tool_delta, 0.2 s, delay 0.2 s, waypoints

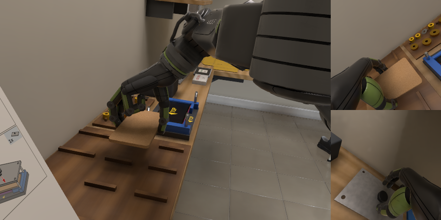R 64 267 1249, -11 99 2, -97 -11 22, 48, tips 15 15 125, 24 78 125, 6 78 126, -10 40 66, -21 39 59. L -26 252 572, 0 100 -1, 98 0 -21, 72, tips 15 -4 125, 24 -91 125, 6 -90 125, -10 -43 56, -22 -42 51. Base. Camera 327, 3 35 93, 100 -10 0

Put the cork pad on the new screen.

R490510505497499503499t500500500i500500501r500500500l501501500 L606518479500500500485t501490500i500505500m500507499r500500500l501502501 B501500500
